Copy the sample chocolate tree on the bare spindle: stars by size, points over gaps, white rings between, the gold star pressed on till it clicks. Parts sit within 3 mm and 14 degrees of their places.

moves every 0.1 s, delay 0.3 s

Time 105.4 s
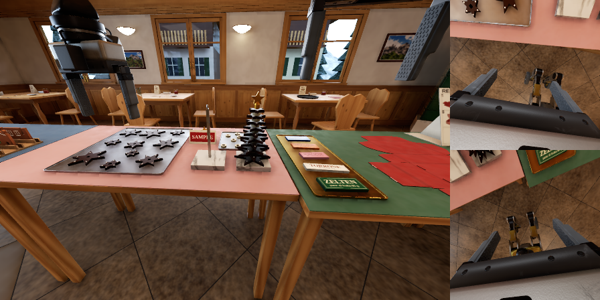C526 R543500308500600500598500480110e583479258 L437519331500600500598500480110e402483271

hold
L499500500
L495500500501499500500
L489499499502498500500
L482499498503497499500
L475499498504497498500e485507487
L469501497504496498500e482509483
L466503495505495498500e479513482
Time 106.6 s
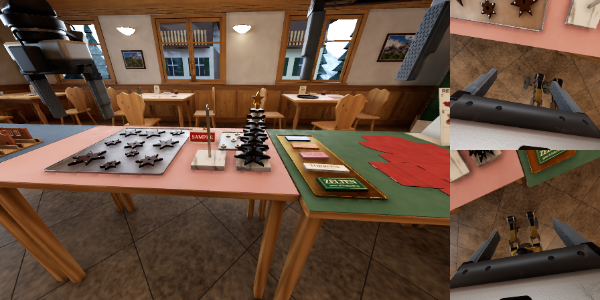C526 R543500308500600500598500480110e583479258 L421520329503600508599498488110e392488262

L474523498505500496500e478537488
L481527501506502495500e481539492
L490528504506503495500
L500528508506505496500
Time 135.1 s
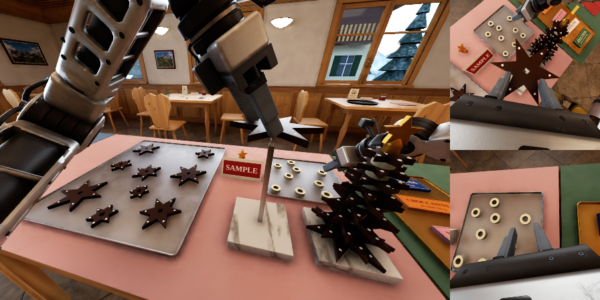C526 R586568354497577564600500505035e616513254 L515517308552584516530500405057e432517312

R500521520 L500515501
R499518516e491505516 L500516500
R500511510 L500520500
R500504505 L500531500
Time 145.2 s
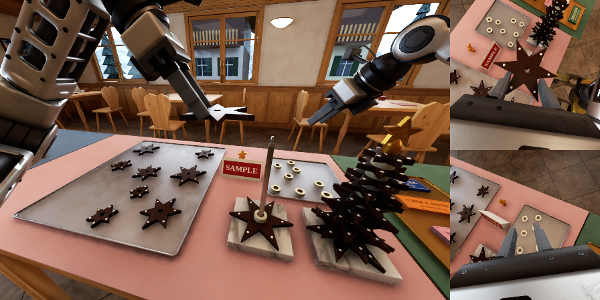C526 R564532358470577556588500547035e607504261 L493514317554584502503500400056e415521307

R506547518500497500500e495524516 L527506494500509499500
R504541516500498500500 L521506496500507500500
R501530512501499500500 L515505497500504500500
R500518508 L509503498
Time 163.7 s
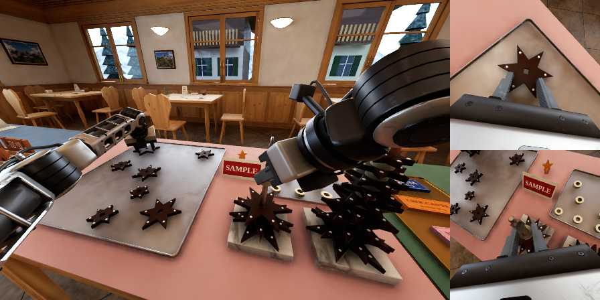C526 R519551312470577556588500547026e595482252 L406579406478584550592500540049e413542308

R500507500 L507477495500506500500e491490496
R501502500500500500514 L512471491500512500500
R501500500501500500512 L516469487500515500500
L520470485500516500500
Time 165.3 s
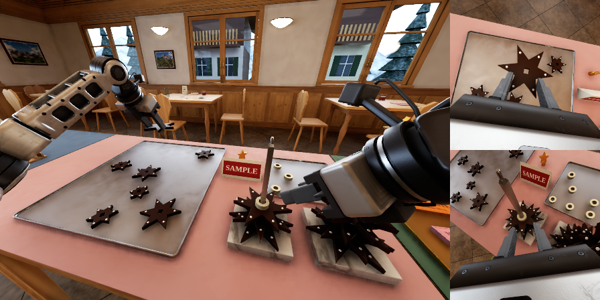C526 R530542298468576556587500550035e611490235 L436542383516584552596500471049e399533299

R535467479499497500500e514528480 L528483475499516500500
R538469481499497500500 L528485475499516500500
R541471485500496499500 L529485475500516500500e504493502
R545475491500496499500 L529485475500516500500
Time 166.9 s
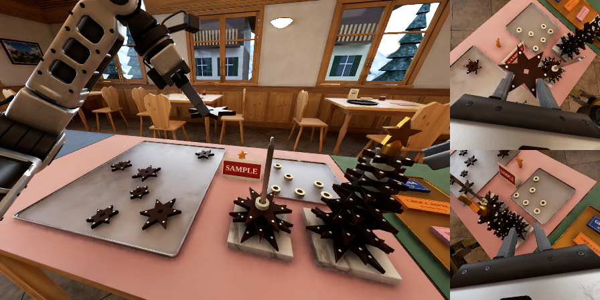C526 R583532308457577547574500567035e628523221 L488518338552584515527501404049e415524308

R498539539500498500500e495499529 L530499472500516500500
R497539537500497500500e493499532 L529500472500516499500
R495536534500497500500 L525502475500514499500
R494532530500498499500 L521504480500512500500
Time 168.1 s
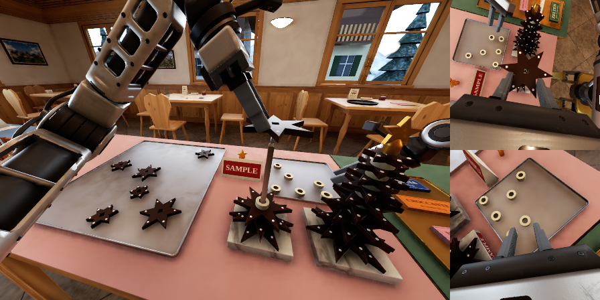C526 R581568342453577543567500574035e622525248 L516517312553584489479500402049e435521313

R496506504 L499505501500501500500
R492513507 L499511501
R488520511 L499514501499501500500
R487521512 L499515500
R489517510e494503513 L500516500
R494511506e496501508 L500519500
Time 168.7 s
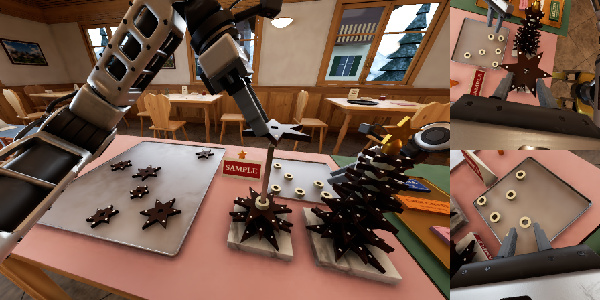C526 R578572345453577543567500574035e621526252 L515521312553584488478500403049e434524314

R497505503e498501504 L500528500
R499502501500500500465e499500502 L500539500
L500546500
L499547500
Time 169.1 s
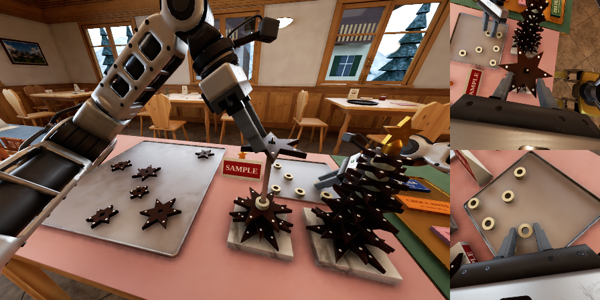C526 R574578348453577543567500574035e619527255 L515527312553584487477500403049e432528314

L499541500
R500498500 L500534500
R500491500 L500524500
R499481500 L500514500
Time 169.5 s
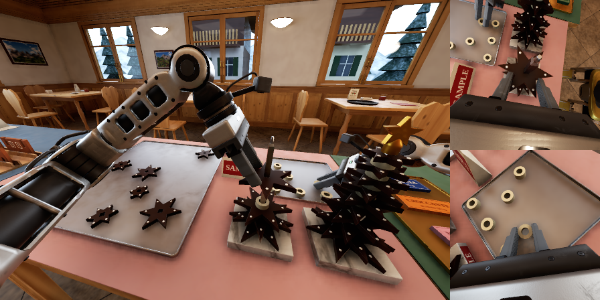C526 R574579348453577543567500574028e619527256 L515546312553584487477500403049e427541313

R498468500500502500500 L500506500
R496459501500504500500 L500502500500500500518
R493453501500504500500e496478498
R491451500500504500500e494475500
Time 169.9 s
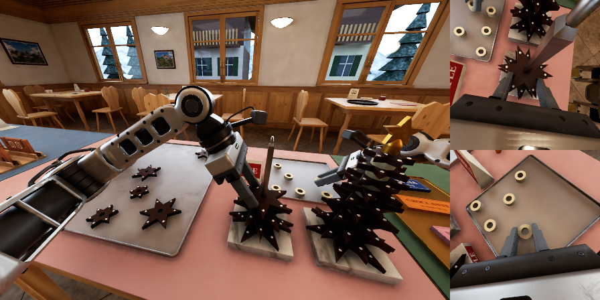C526 R574573348453577544568500573028e619524255 L515558312553584487477500403049e424548311

R489451499500504500500e493477501
R486453499500505500500e491478502 L499500500
R483453498500505500500e489476502 L493496501
R480454496500504500500 L485490501501499500500
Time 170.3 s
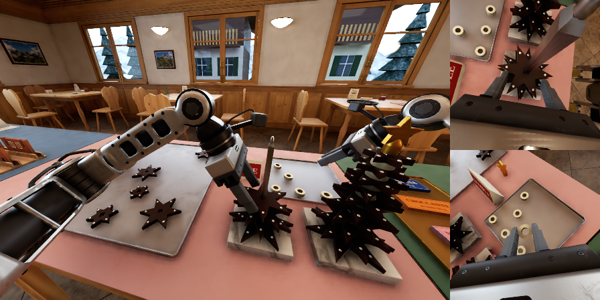C526 R571552349456577547573500569028e617515255 L515558312553584487477500403067e424548311

R477456494500504500500 L472490501501494500500e472493491
R475459491500505500500 L459493501500489500495
R471462487500505500500 L451497501499485500500
R469466483500504500500e487476495 L450501501499483500500
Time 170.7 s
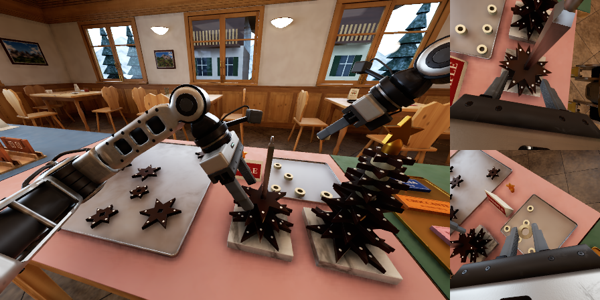C526 R563531347459577549577500564028e612504255 L511555312553584489479501402067e418546309

R467472478500504500500 L449504501500482500500
R466479473500504501500 L449506500500482500500
R465488469500504501500 L449507500500482500500
R465495466500504500500e492482487 L449509500500482501500
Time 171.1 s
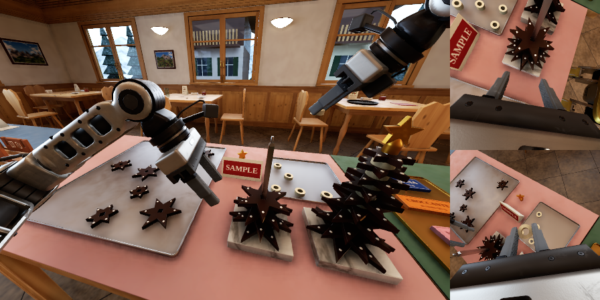C526 R550515340463577552582500558028e606494253 L489555313555584501502500400062e396545296

R465502465500504500500e491482486 L449511500500482501500
R466508466500505500500 L450512501500482500500
R468512471499504500500 L455514502499483500500
R472512476499503500500 L461516502499485500500
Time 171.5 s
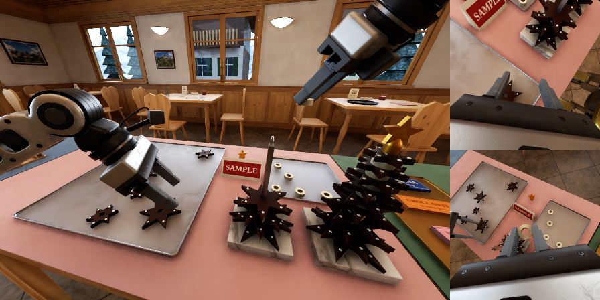C526 R536511328466577555585500553028e604489249 L469558312552584515527501404062e381541277

R479510483 L475515503500491501500
R486506489500501501500 L489512503500496501500
R493503496 L498508503
R498501499500500500500
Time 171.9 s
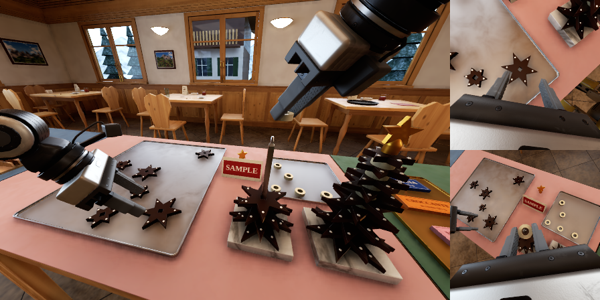C526 R523515315470577556588500547028e599482246 L450564313547584527550500414062e372527248

hold
R500500500 L500500500
hold
hold
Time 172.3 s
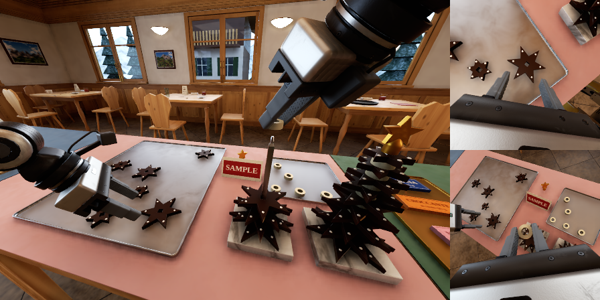C526 R519517312470577557588500547028e598481245 L447567314546584529553500415062e372525246

R501506499 L503507501
R501513499e501499498 L507514503500499500500
R501515500 L512521505
R500514500 L513524506
R500516500 L510519506
R500517500 L507512504
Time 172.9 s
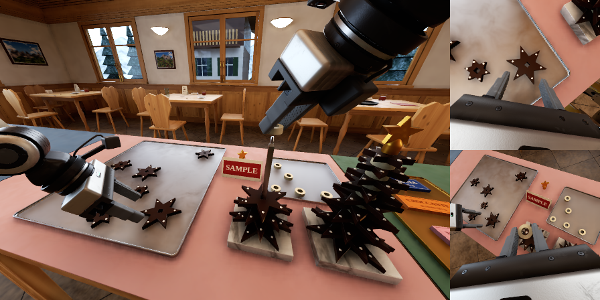C526 R519520312470577557588500547028e598481245 L449570314545584529554500416062e372526248

R500525500
R500535500 L501502501501500500460
R500543500e498503507 L500501500500500500460
R500545499e495502509 L499501500500500500460
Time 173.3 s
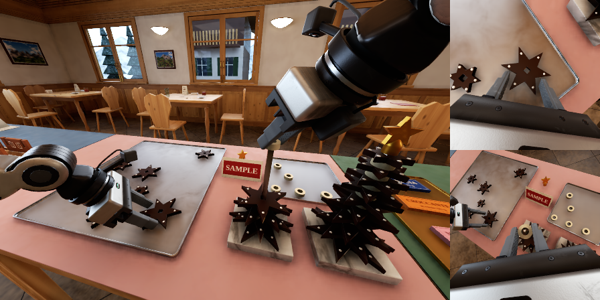C526 R519527312470577557588500547028e599482246 L453579317545584529554500416062e373531255

R500541499e495503512 L499501500500500500490
R500534500e496503513 L500500500499500500490
R500523500 L500497500499500500490
R500514500 L501493500
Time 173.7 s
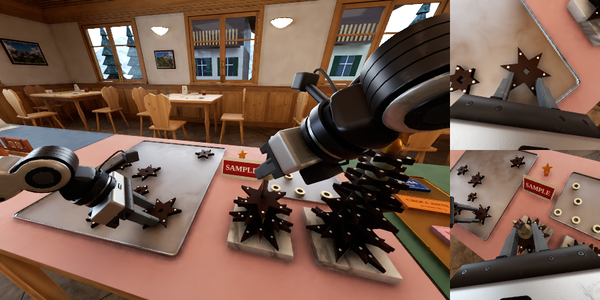C526 R519544312470577557588500547028e598483250 L453579317546584530554501416046e373531255

R501507499 L502487499
R501502500500500500514 L504483499
R500500500500500500510 L507477499500501500500
L508474499500502500500
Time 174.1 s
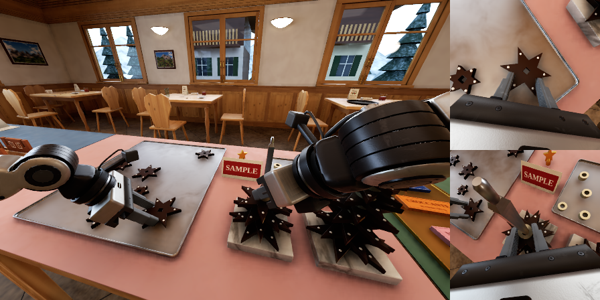C526 R519555312470577557588500547028e596485254 L453578317546584529554500416046e373531255

L510472499500503500500
R500498500 L512471499500503500500
R501491499 L512471499500503500500
R500482498 L513471498500503499500
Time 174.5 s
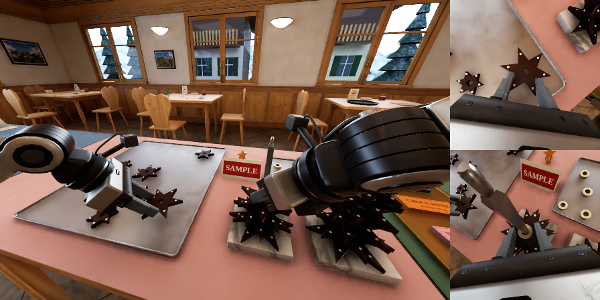C526 R519556312470577557588500547038e596485255 L456567316546584528552500415046e374535261

R497469502500499500500 L514472498500502499500e513505530
R493458509500498500497 L515473499500502500500
R490453515500497500500e494494498 L516473499501503500500
R488453519500497500500e490494504 L516473498500503500500
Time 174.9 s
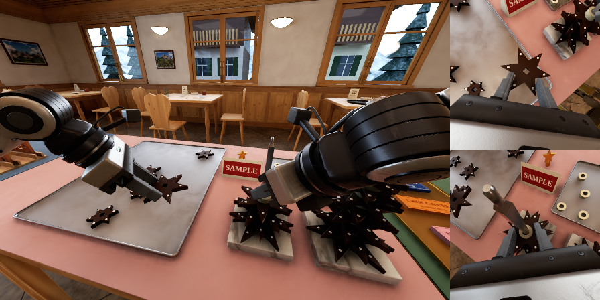C526 R519552311470577557588500547038e597485252 L461555316547584526549500413046e377539270

R488453522500497500500e488496509 L516474497500503500500
R489455525500497500500e486497513 L518475498500503500500
R490456527500496500500e483498515 L519475498
R491457529501496500500e480499517 L520475498500502500500
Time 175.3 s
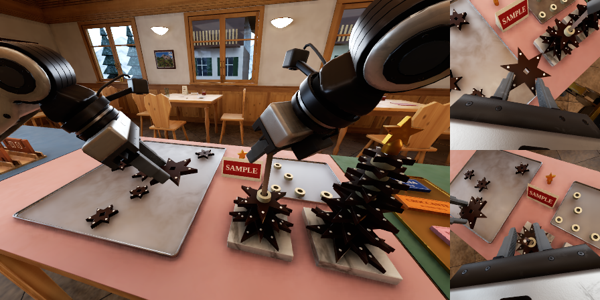C526 R515532317468577555587500550035e595482251 L468543315548584525545500411046e385538284

R493459532501497500500e477500519 L520476497500503500500
R495461536500497500500e473501520 L521478497500503499500
R500466540501497500500e471503522 L523479497500503499500
R506472543501497501500e472507523 L524480497500503500500e522480512
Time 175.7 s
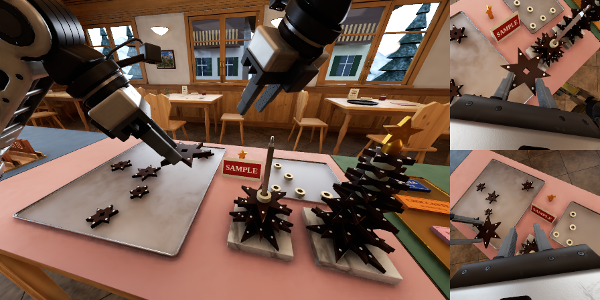C526 R510510330465577553583500555035e585481260 L477530314549584523542500409046e399532299

R517488544501497501500 L525481497500502500500e519477508
R526504541501498500500 L526483497501502499500e522480508
R532519534501498500500 L528486497501503499500e525484509
R533529525501497500500 L529489497500503500500
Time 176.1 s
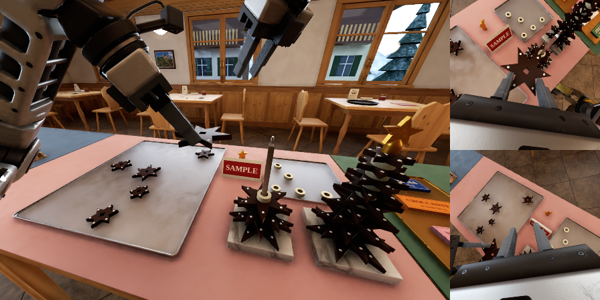C526 R511497348462577551580501560035e573485270 L487521313550584520538500407046e409523304

R534536518501497500500 L530492496500503500500
R533540513500497500500 L530496496
R531542509500497500500 L528500496500502499500
R530543507500497500500e527521498 L525503497500502499500
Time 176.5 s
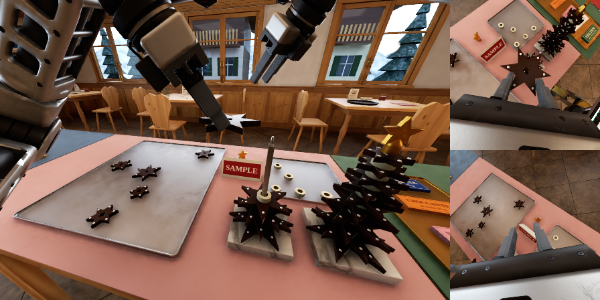C526 R523504360460577550578500563035e576491275 L498516312551584519534500406046e417518307

R529544505500497500500e525520497 L520504498500502499500
R528544504500497500500e524523497 L515504498
R526545503500497500500e521523498 L510504499500501500500
R525547502500497500500 L507503499
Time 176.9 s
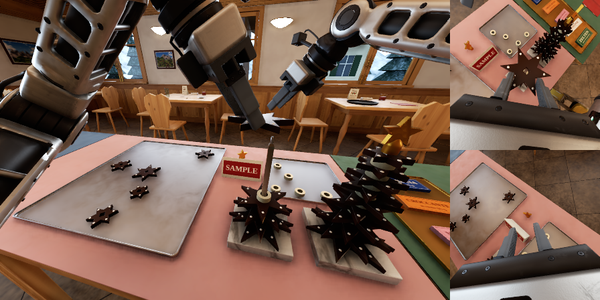C526 R536523365457577548575500567035e588501276 L511516310551584517531500405046e427515310

R523548502500497500500
R521547502500497500500 L501500500
R517545503500497500500 L500500500
R512541504500497500500e504520502
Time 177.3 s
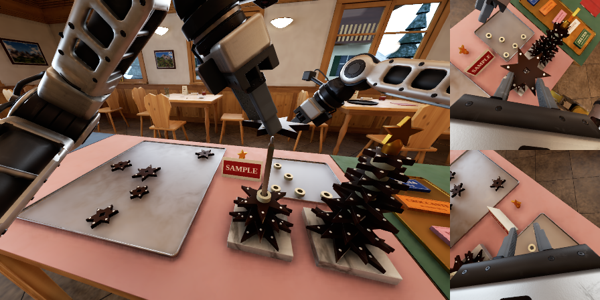C526 R550546367455577546571500571035e600515275 L516517310552584516530500405046e431515311

R506530505
R500519504
R498509503
hold
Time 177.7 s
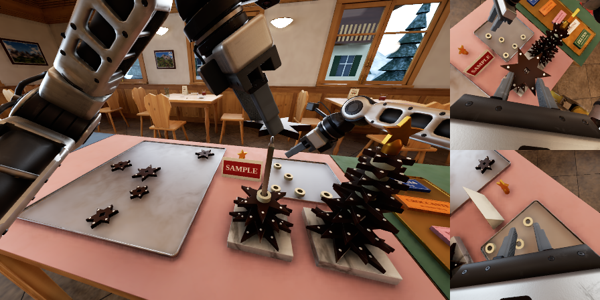C526 R556563368453577544568500573035e602523275 L516517310552584516530500405046e431515311

hold
R500500500
hold
hold
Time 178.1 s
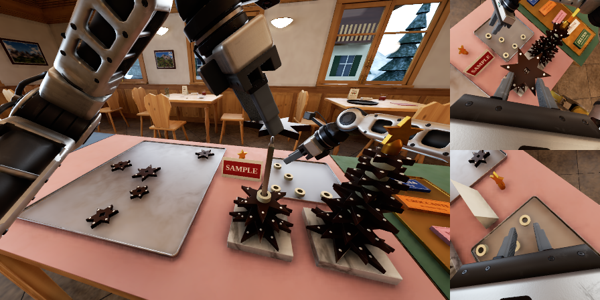C526 R556568369453577543568500574035e601525276 L516517310552584516530500405046e431515311

R496506503 L499505500
R491512507 L498511500
R487518511 L498514501
R486521513 L499514500
R489517511 L500514500
R493511507 L500516500
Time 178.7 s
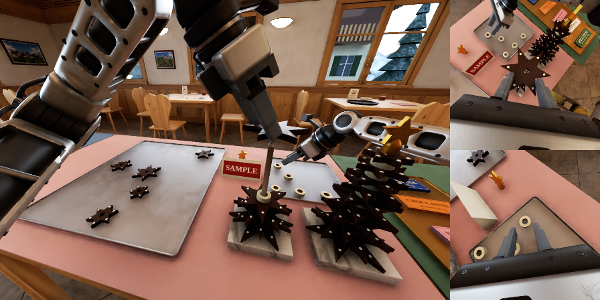C526 R553572372453577543568500574035e598528279 L515521310552584516530500405046e430518312

R497505503 L500523500
R499502501500499500465 L500531500
R500500500 L500538500
R500500500500500500500 L500542500
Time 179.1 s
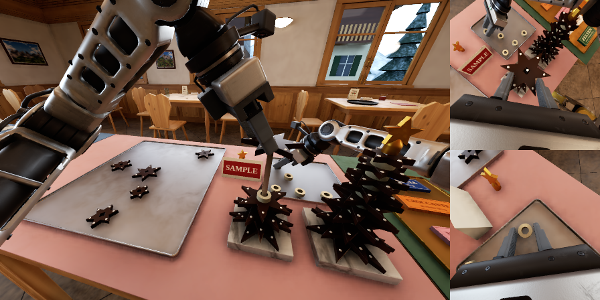C526 R549578375453577543568500574035e594531282 L515526310552584516530500405046e428521312

L500538500e489519498
R500499500e500496499 L500531500
R500494499 L499520500
R500488499 L499512500
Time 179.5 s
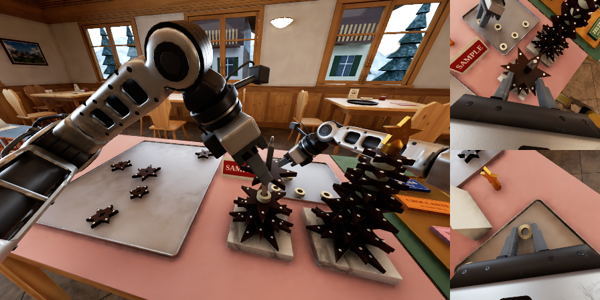C526 R549578376452577543567500574027e594532282 L515545310552584516530500405046e423532312

R502481497500501500500 L500507500
R503472496500502500500 L500503500500500500518
R504466493500503500500
R505464490500503500500
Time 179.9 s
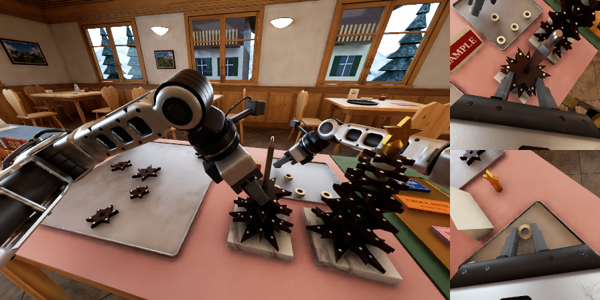C526 R549576375452577543567500574027e594530282 L515553310552584516530500405046e421535312

R506463488500503500500e509477488
R505463487499503500500e507476487 L499498500
R505464486499503500500e507479487 L494494500
R505465485500503500500e508481486 L486489502
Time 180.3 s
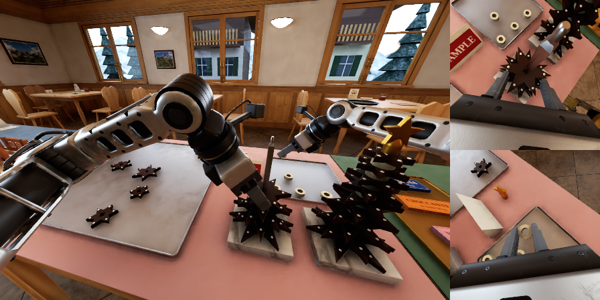C526 R551562372454576545570500571027e597522279 L515553310552584516530500405064e421536311

R504465483500504500500 L473487507500501500500
R503465482500504500500 L461487513500502501495
R501465482500503500500 L455491517500502500500
R500466481500503500500 L453495520500503500500
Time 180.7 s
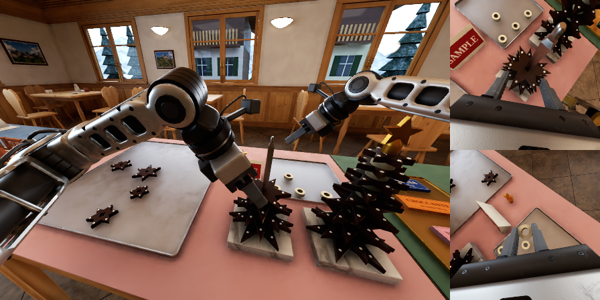C526 R553544365457577548574500567027e602511271 L511550310552584516530500404064e415535309

R498467479500503500500e503482485 L453499523
R496468478500503500500e502481484 L453501524500502501500
R493470477499503500500 L453503524500503500500
R490472476499503500500 L454504525500503500500
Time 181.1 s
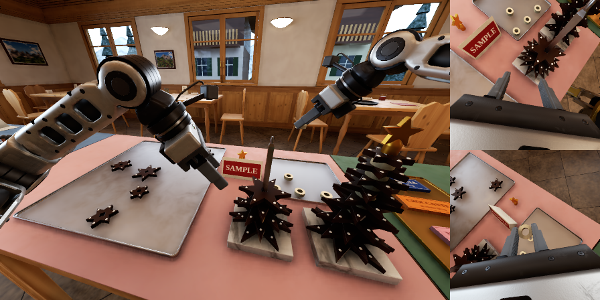C526 R554531358459577550577500563027e604506266 L493547317553584515526500404059e402537302

R486475474500503500500 L454505525500502501500
R483478474500503500500 L454506525500502501500
R478484474500503500500e497484486 L454507526500503500500
R474489474500503500500 L455508526500503500500
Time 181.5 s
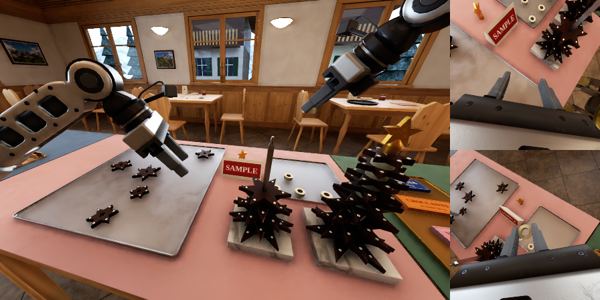C526 R550516346462577552581500559027e605497258 L470548329553584512522500402059e388539288

R472495474500504500500 L456508526500502501500
R471499474499503500500 L456509527501502501500
R471504475499503500500 L456511527501502500500
R472508476500503500500e493488492 L456513527500502500500
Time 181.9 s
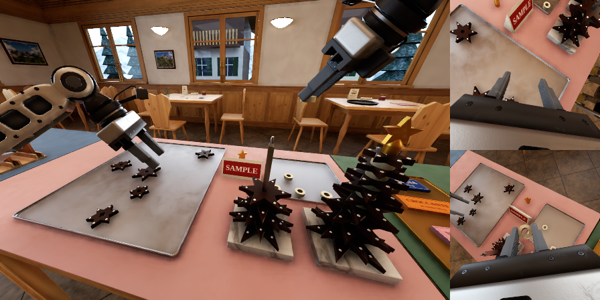C526 R540509334465576554584500554027e603490252 L450551340554584509518499402059e384540283

R473510476500503500500e492487491 L458514527500503501500
R475511475500503500500 L460516527501503501500
R480511477500503500500 L465519526500502501500
R485510481 L473521523500502501500
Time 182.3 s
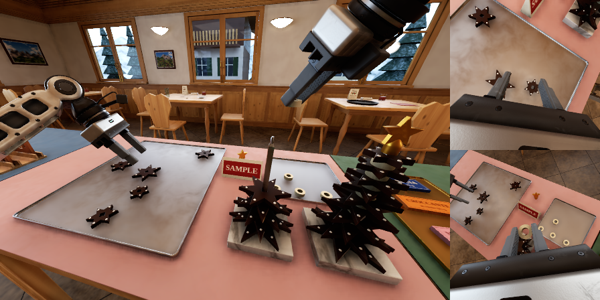C526 R528512323468577556587500550027e600485249 L430556351555583508514500401059e386541285

R491507486 L486519516
R495504491 L497515509
R497502495 L502509504
hold
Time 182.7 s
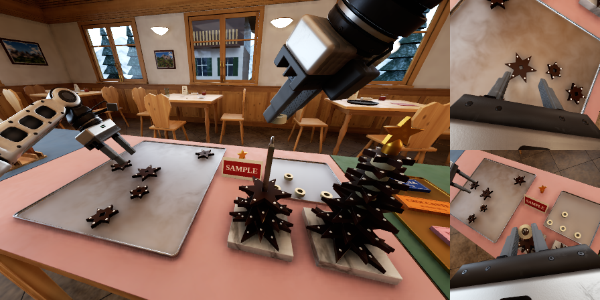C526 R520516314470577557588500547027e598482247 L416564361555584505510500401059e390542290

R500500499500501500500
hold
R500500500
hold
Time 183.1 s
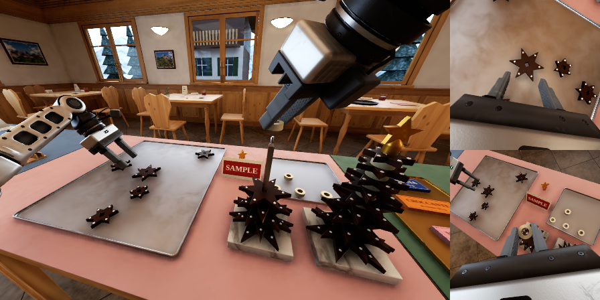C526 R519517312470577557588500547027e598482247 L416567363554584506510500401059e391543291

hold
R500505500 L504507500
R501511501 L509514499
R501514501e502501500 L513521499e495506494
R500514500e501501499 L514524500500499500500
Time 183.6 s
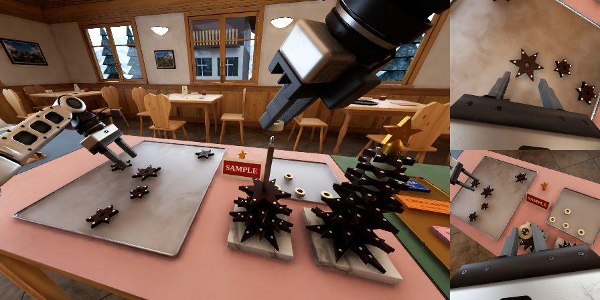C526 R519517312471577557589500546027e598482246 L416567363554584506511500401059e391543291

R500513499e501501500 L512520500
R500515500e502502502 L508512500
R500521500e502503503 L504505500
R500528500e502504504 L501502500500500500460
